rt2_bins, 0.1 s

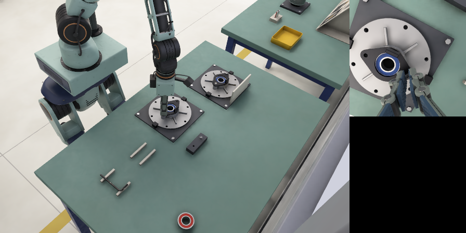R 354 103 924, -1 0 -100, 69 -73 0, 8. Camera 837 -452 1769, -39 51 -77, 75 66 5

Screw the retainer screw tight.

0 128 128 128 128 128 128 213
